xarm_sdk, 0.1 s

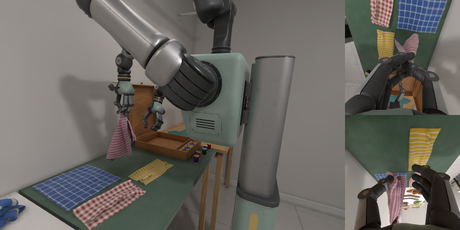R 453 -157 206, 2 40 -92, -100 1 -2, 40, tips 0 -28 144, 23 29 146, 0 29 146, -23 29 146. L 483 20 307, -1 0 -100, 100 2 -1, 0, tips 0 7 139, 23 16 138, 0 -5 148, -23 15 138. Base. Camera -90 622 437, 45 -88 -16, -88 -47 5
right.set_servo_cartesian([452.5, -157.5, 206.0, -179.0, 23.7, -90.3])
right.set_gripper_position(267)
right.move_thumb(0.0, -28.5, 143.9)
right.move_index(23.0, 28.8, 146.2)
right.move_middle(0.0, 28.8, 146.2)
right.move_ring(-23.0, 29.5, 146.5)
left.set_servo_cartesian([483.2, 20.3, 306.9, -179.6, 0.2, 91.3])
left.set_gripper_position(0)
left.move_thumb(0.0, 7.0, 139.3)
left.move_index(23.0, 15.6, 137.9)
left.move_middle(0.0, -5.2, 148.4)
left.move_ring(-23.0, 15.4, 138.4)
base.move(0.0, 0.0, 0.0)

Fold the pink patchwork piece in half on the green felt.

right.set_servo_cartesian([464.0, -144.5, 203.3, -179.9, 31.3, -90.7])
right.set_gripper_position(288)
right.move_thumb(0.0, -31.9, 144.6)
right.move_index(23.0, 29.7, 146.1)
right.move_middle(0.0, 29.5, 146.1)
right.move_ring(-23.0, 30.1, 146.3)
left.move_thumb(0.0, -9.0, 128.9)
left.move_index(23.0, 15.8, 137.9)
left.move_middle(0.0, 17.9, 136.1)
left.move_ring(-23.0, 15.6, 137.5)
